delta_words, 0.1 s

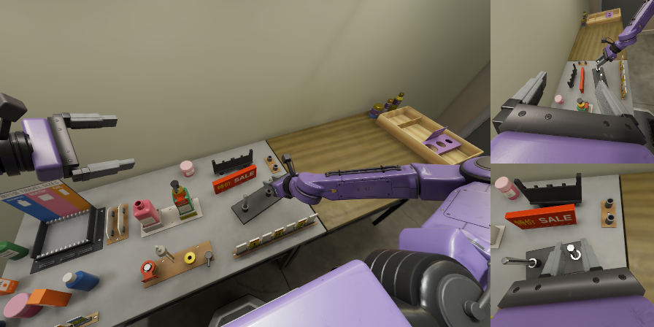R 96 599 415, -40 71 59, 83 0 56, 32. L -260 274 287, 66 44 62, 47 41 -78, 94. Base. Camera 1554, 0 76 64, 100 0 0

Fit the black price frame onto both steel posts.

R left 2 up 26 away 3 ccw 1 L right 0 tipaway 0 B500500500
